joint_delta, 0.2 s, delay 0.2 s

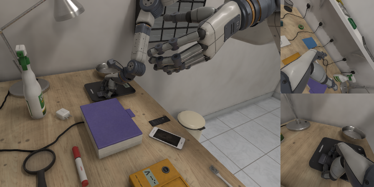R joints 53 32 -120 63 22 -62 -173, 460 -323 916, 50 0 -86, -1 -100 -1, 20, tips 17 23 106, 17 72 108, 6 44 67, -10 42 60, -21 40 54. L joints 6 14 -15 138 8 -76 112, 459 71 1285, 58 -77 -27, -65 -63 42, 96, tips 15 12 123, 21 -106 124, 4 -106 125, -13 -107 122, -28 -104 102. Torso joints 849. Camera 673 358 1365, -44 -73 -52, -87 48 7

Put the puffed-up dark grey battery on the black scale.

R499500500499499501501497t500501500i500498500m500500501r500500500l500500500
